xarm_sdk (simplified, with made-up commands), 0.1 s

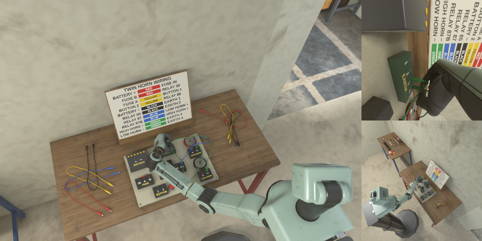R 719 172 70, 13 -78 -61, 99 16 1, 0, tips 20 43 129, 25 66 131, 8 52 83, -13 49 74. Base. Camera -84 447 1574, 52 -21 -83, -33 -94 3
arm.set_servo_cartesian([719.1, 171.9, 69.6, 179.1, 52.6, 98.6])
arm.set_gripper_position(0)
arm.move_thumb(20.5, 43.4, 129.1)
arm.move_index(24.6, 65.6, 131.2)
arm.move_middle(8.4, 52.3, 82.7)
arm.move_ring(-13.5, 49.1, 73.8)
base.move(0.0, 0.0, 0.0)

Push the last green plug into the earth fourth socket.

arm.set_servo_cartesian([718.3, 170.5, 58.1, 179.9, 52.7, 99.3])
arm.set_gripper_position(3)
arm.move_thumb(23.9, 55.3, 123.1)
arm.move_index(27.2, 54.1, 124.9)
arm.move_middle(8.4, 52.3, 82.1)
arm.move_ring(-13.5, 49.6, 73.3)
base.move(0.1, 0.0, 0.0)
